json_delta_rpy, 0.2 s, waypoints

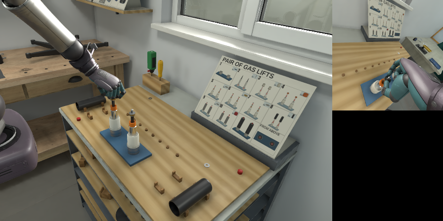R 460 42 197, 13 12 -98, 64 -77 -1, 8, tips 18 31 107, 18 62 108, 6 45 63, -10 42 56, -22 42 51. Base. Camera 101 -680 629, 57 64 -52, 77 -64 5

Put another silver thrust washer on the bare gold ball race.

{"arm": {"position": {"x": 0.0, "y": 0.0, "z": 0.1}, "grip": 0.09, "thumb": {"thumb_x": 0.0, "thumb_y": -2.0, "thumb_z": 0.0}, "index": {"index_x": 0.0, "index_y": 2.0, "index_z": 0.0}, "middle": {"middle_x": 0.0, "middle_y": 0.1, "middle_z": 0.0}, "ring": {"ring_x": -0.5, "ring_y": -0.5, "ring_z": 0.7}, "little": {"little_x": 0.4, "little_y": 0.0, "little_z": -0.1}}, "base": {"forward": 0.0, "left": 0.2, "turn_left": 0.0}}
